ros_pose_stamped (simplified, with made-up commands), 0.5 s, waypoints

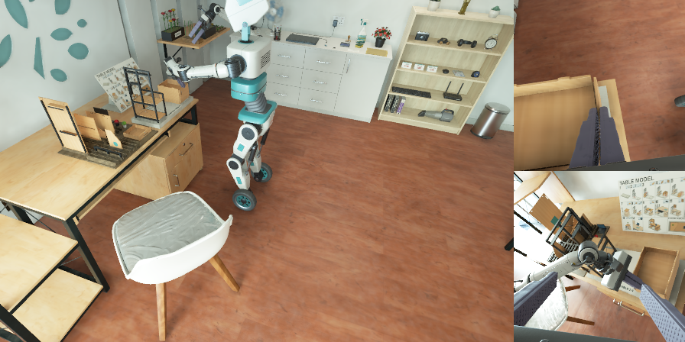R 504 -72 1230, 38 65 -66, 35 -76 -55, 128. L 598 -26 886, 2 -50 -86, -100 -5 0, 4. Base. Camera -682 1775 1840, 26 -73 -64, -93 -37 4
right_pose: {position: {x: 0.5041, y: -0.0718, z: 1.2297}, orientation: {x: -0.905, y: -0.103, z: -0.246, w: 0.331}}
right_gripper: {position: 0.1280}
left_pose: {position: {x: 0.5980, y: -0.0262, z: 0.8862}, orientation: {x: 0.701, y: -0.664, z: 0.188, w: 0.180}}
left_gripper: {position: 0.0038}
base: {forward: 0.0000, left: 0.0000, turn_left: 0.000}

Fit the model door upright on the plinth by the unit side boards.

right_pose: {position: {x: 0.5041, y: -0.0717, z: 1.2297}, orientation: {x: -0.905, y: -0.103, z: -0.246, w: 0.331}}
left_pose: {position: {x: 0.5992, y: -0.0264, z: 0.8751}, orientation: {x: 0.701, y: -0.664, z: 0.188, w: 0.180}}
left_gripper: {position: 0.0001}
